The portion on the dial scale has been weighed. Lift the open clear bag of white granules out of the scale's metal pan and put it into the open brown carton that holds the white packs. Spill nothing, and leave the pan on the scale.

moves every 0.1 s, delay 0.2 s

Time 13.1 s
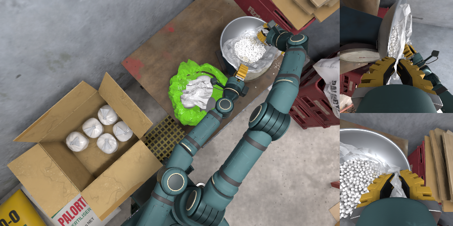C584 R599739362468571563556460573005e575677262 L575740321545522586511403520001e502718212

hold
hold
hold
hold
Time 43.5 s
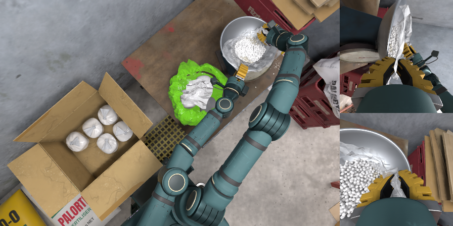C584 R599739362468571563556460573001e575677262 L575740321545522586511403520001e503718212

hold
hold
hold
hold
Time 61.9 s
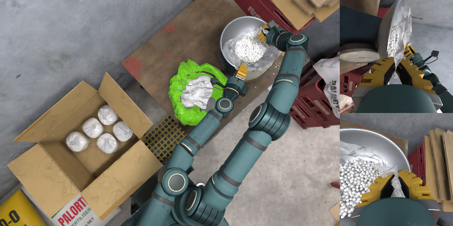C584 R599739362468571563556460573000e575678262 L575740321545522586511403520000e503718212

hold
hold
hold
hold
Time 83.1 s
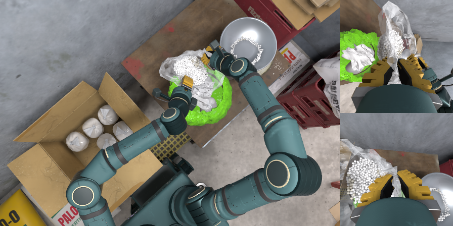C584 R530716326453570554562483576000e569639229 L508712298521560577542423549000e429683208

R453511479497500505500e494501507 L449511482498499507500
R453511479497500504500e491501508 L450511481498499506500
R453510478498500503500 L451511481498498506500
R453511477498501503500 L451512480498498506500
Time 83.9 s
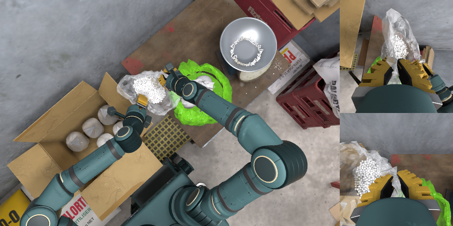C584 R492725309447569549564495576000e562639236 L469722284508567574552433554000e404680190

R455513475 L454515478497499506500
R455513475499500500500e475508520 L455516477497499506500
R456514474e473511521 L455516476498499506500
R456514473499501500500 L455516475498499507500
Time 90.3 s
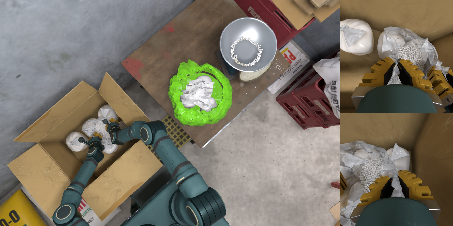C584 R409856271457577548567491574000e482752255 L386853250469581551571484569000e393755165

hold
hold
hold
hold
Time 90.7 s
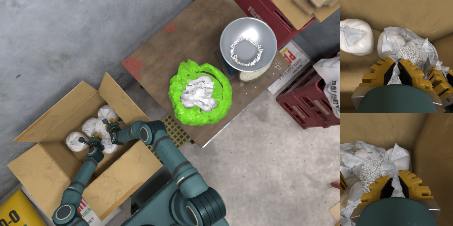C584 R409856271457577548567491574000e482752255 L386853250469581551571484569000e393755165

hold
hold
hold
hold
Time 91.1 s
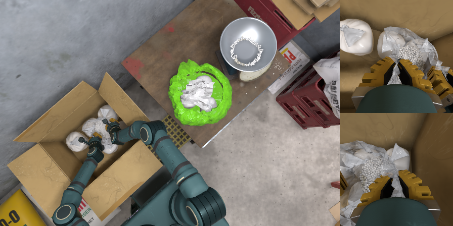C584 R409856271457577548567491574000e482752255 L386853250469581551571484569000e393755165

hold
hold
hold
R500502500 L500504500
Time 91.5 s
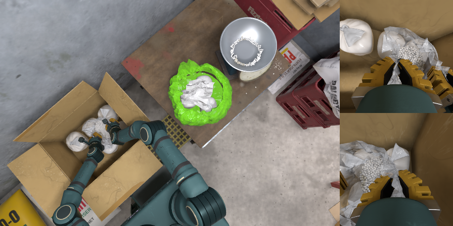C584 R409856271457577548567491574000e482752255 L386853250469581551571484569000e393755165

R500503500 L500508500
R500504500 L500509500
R500504500500500500540 L500508500500500500540
R500503500500500500540 L500505500500500500540
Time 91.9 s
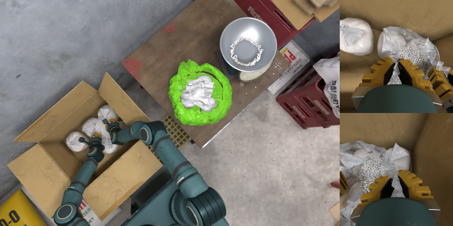C584 R409856271457577548567491574000e482752254 L386854250469581551571484569000e394756166

R500501500500500500540 L500502500500500500540
R500500500500500500540 L500500500500500500540
R500500500500500500540 L500500500500500499540
R500500501500500500540 L500500500500500499531
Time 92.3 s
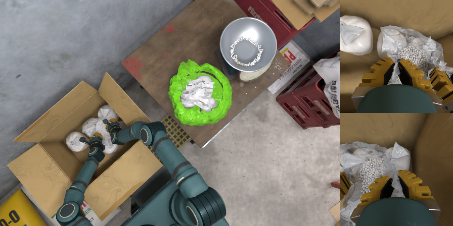C584 R409857271457577548567491574000e482753254 L386857250469581551571484569000e395758166

R500500500500500500540 L500500500500500500500
R500500500500500500539
hold
hold
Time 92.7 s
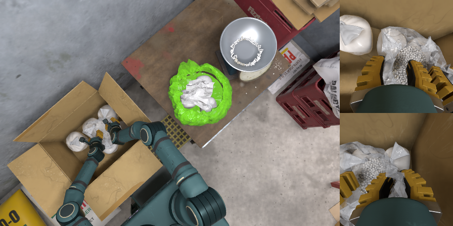C584 R409857272457577548567491574029e482753254 L386857250470581551571483569046e395758166

R500499500 L500498500
R501492500 L500487499
R503483499500500500503 L500476497500500500503
R504476498 L501471495
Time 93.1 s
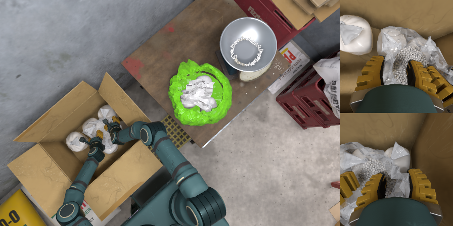C584 R409857271457577548567491574045e482753254 L386856250470581551571483569046e395758166

R506472497500500500503 L503470494500500500507
R508467496e505469518 L503467491
R510462494500500500503 L503463488500500501511
R511459491500500501500 L504461486501500501500
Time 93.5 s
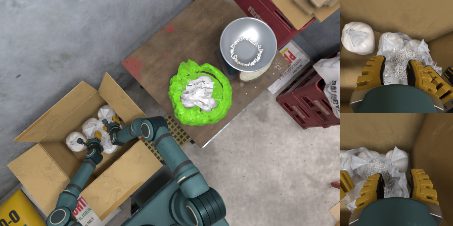C584 R411848271457577548567491574054e484745260 L387845248470581551571483569046e388749162

R512457489500500502503 L505458483502500501504
R513455487500500503500 L506457481502500502500
R513454486500500503504 L506457479502500502503
R514454485500500503500 L507457479502501502500
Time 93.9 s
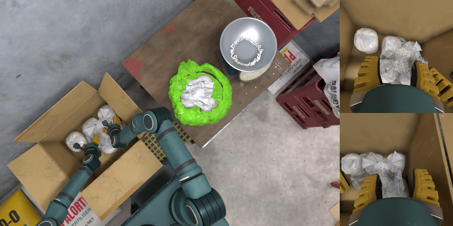C584 R416830267456576548567492574063e488730268 L389828242469579552571483569063e381738154

R514455485500500503504 L507457479502501503504
R514454485500500503500 L506456478502500503500
R514455485500500503503 L506458479502500502504
R513455485501500503500e512465504 L506458479502500502500
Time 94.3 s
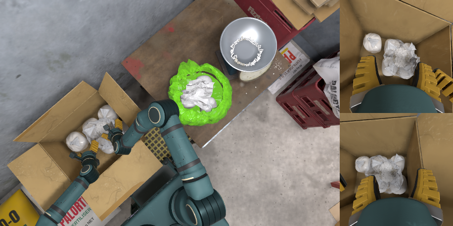C584 R422810261452574548567495574073e495716273 L392809233466577555572484567072e375725144

R512458487501500503500e509466501 L506461481502500502500
R510465489500500503500 L505467484502500502500
R509471490500500502504 L504473487502500502503
R506480493500500501500 L503481490
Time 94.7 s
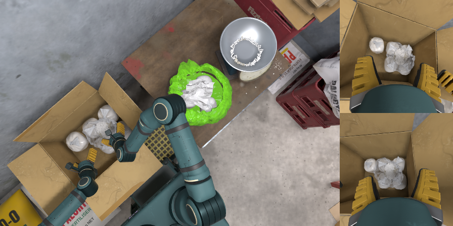C584 R428791254449571548567498574077e500701275 L395791224464574557573484567077e373712135

R504486496500500501500 L502487494
R502494498 L501494497
hold
R499500500
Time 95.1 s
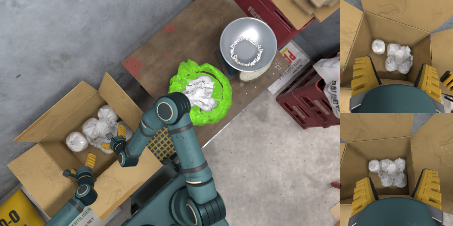C584 R431782251447570548567500574081e503694274 L396782219462572558573484567080e373705130

hold
hold
hold
hold
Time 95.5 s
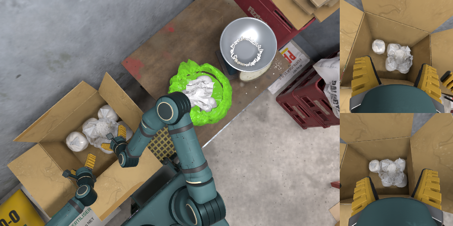C584 R431781251447570548567500574081e503694274 L396781219462572558573484567080e373705130

hold
hold
hold
hold
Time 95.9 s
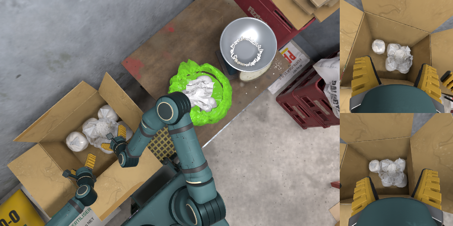C584 R431781251447570548567500574081e503694274 L396781219462572558573484567080e373705130

hold
hold
hold
hold
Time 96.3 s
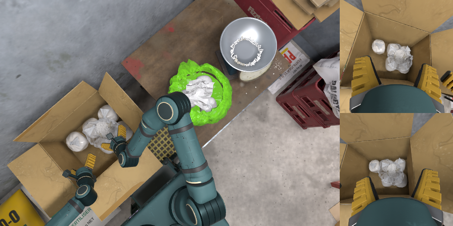C584 R431781251447570548567500574081e503694274 L396781219462572558573484567080e373705130

done
